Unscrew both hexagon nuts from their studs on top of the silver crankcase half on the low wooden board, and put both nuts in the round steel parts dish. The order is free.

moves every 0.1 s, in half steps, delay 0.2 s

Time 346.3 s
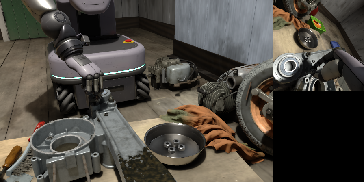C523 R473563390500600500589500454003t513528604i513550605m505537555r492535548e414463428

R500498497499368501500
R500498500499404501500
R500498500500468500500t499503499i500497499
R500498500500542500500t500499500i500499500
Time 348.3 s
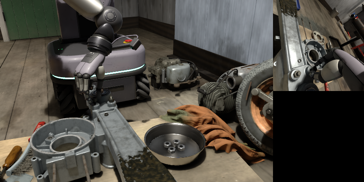C523 R472563390501600499427500431009t513524604i513554605m505537561r492534555e432477425

hold
Rm500499501
hold
hold
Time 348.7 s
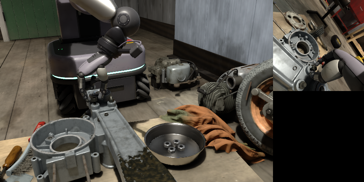C523 R473563390500600500404500471009t513524604i513554605m505537562r492534556e437482426

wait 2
R500500500500510500500t500504500i500495500
R500500500500518500500
Rt500504500i500495500
R500498503500498500500i500499499
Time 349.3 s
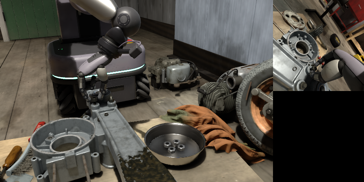C523 R473563390500600500403500475005t513526604i513551606m506536562r492534556e437482426

R500498503500454500500t500503499i501495498m500500499r500500499
R497498503500406500500t500506498i501492497m500500497r500500497e452458491
R497498503499372501500
R499496501500356500500i501493498m500500497r500500497
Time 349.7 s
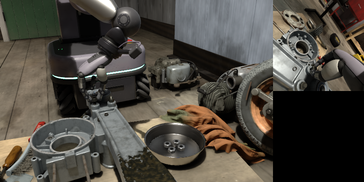C523 R472563390500600500409500459003t513527604i513550605m506536561r492534554e435480426

R499496501500352500500m500500497r500500498
R499498501500350500500r500500498e405456500
R499498501500350500500m500500497r500500498
R499498501500350500500
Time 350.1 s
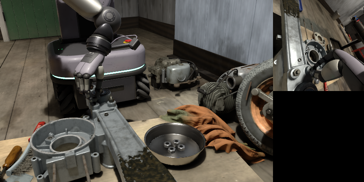C523 R472563390500600500465500406003t513527604i513549605m506537558r492534551e423471425

R499498501500350500500
R500498500500350500500m500501498r500501499
R499498499500350500500
R500498497499350499500
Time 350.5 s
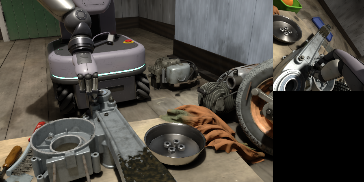C523 R472563390500600500545500411003t514528604i513550605m506537555r492534550e410467427

R500496497499350499500r500501499
R500496497500350500500e568504495
R500496497499348501500
R501496499500354503500
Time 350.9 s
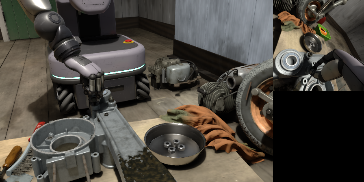C523 R473563390501600499596499473004t514527604i513549605m506538554r492535549e415463427

R500498500501386501500
R499498501501432501500t499504499i501495499
R499498501500506500500t499501500i500498500
R500498500500574500500t500499500i500500499e470458510
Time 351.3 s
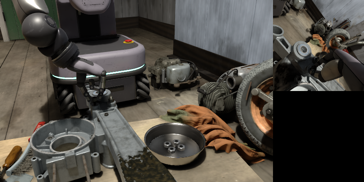C523 R473563390500600500592500540003t514528604i513550605m506538554r492535548e424470426

R500498500500624500500t501497500i500501499
R500498500500646500500t501497500
R499498501500652500500
R499498504500652500500
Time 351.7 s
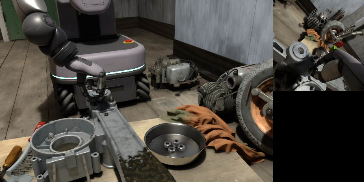C523 R473563390500600500600500491007t514525604i513552605m506538554r492535548e418464427

R497498506500652500500
R496496504500652500500
R494496500500652500500t500501500i500502500m500500502r500499503
R496496499499652501500t499500500r500499504e554536486
